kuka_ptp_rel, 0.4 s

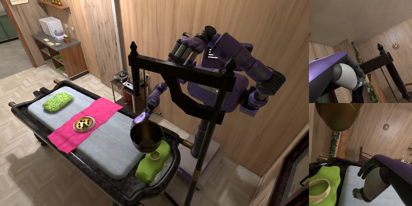R joints -3 41 -9 130 16 -59 51, 677 -385 213, 34 25 -90, 93 -19 30, 60, tips 26 38 218, 37 125 219, 7 125 219, -21 126 213, -48 129 191. L joints 141 11 -81 81 -121 88 -100, 747 -34 1159, 71 -12 -70, -70 -17 -69, 0, tips 26 -71 217, 37 -92 219, 7 -89 218, -21 -91 212, -48 -96 191. Torso joints 588. Camera 1464 474 1664, -57 -49 -66, -66 75 0

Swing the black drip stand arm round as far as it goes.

L: PTP_REL {A1 0.16, A2 -0.05, A3 0.06, A4 0.16, A5 0.18, A6 0.16, A7 -0.14}
L: SET_middle({middle_x 0.1, middle_y -1.0, middle_z 0.4})
